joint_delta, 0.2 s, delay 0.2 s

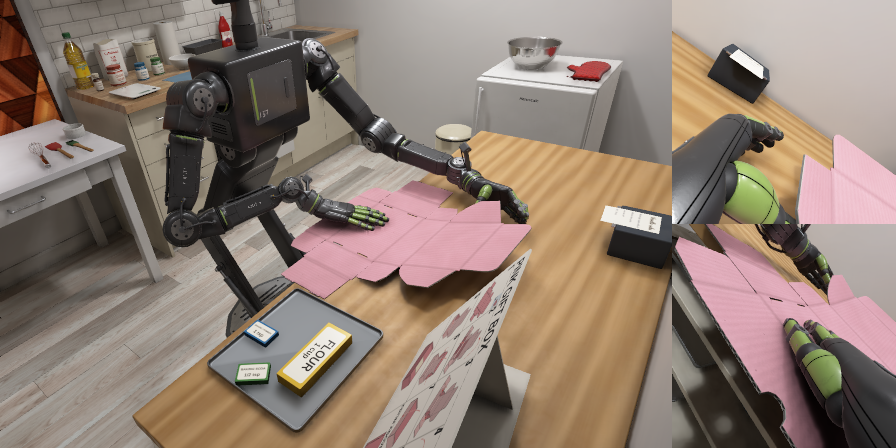R joints 10 32 -59 122 -10 -53 43, 362 -17 790, 28 16 -95, 81 50 32, 34, tips 55 104 74, 26 148 91, 3 158 95, -18 149 93, -40 123 85. L joints 38 12 -16 48 103 -25 -9, 713 136 894, 40 -89 -22, -91 -40 -8, 96, tips 13 12 123, 21 -106 124, 4 -106 125, -13 -107 122, -28 -104 102. Torso joints 434. Base. Camera 1023 -828 1519, -56 62 -55, 78 63 -7

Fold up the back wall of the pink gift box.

R516494490476543478488485t500500500i501491511m502488514r502491510l500499499 L514484476480520502482500t505501500i500500500r500500500l500500500 B500500500
